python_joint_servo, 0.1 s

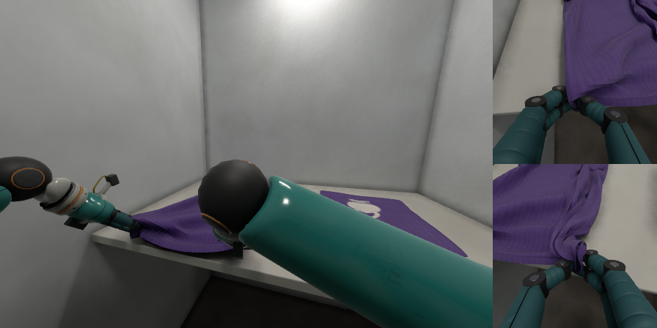R joints 52 11 -51 96 2 -90 152, 524 46 66, 70 5 -71, 7 -100 -1, 0, tips 0 -3 145, 12 4 147, -12 2 147. L joints 25 38 1 96 -135 67 -97, 578 347 55, 66 -21 -72, -30 -95 0, 0, tips 0 5 146, 12 -4 148, -12 -6 147. Torso joints 480. Base. Head 5 10. Camera 201 8 292, 98 9 -17, 9 -100 0
right.servo_j([0.916, 0.184, -0.893, 1.683, 0.028, -1.564, 2.659])
right.gripper.move(0.000)
right.move_thumb(0.000, -0.003, 0.145)
right.move_index(0.012, 0.004, 0.147)
right.move_middle(-0.012, 0.002, 0.147)
left.servo_j([0.440, 0.658, 0.023, 1.667, -2.362, 1.169, -1.700])
left.gripper.move(0.000)
left.move_thumb(0.000, 0.005, 0.146)
left.move_index(0.012, -0.004, 0.148)
left.move_middle(-0.012, -0.006, 0.147)
torso.move(0.480)
base.move(0.000, 0.000, 0.000)
head.move(0.088, 0.175)

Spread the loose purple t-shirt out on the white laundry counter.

right.servo_j([0.924, 0.170, -0.892, 1.668, 0.027, -1.564, 2.659])
right.move_thumb(0.000, 0.028, 0.124)
right.move_index(0.012, -0.022, 0.131)
right.move_middle(-0.012, -0.022, 0.131)
left.servo_j([0.454, 0.665, 0.017, 1.682, -2.352, 1.189, -1.694])
left.move_thumb(0.000, -0.029, 0.123)
left.move_index(0.012, 0.023, 0.131)
left.move_middle(-0.012, 0.020, 0.132)
head.move(0.088, 0.173)
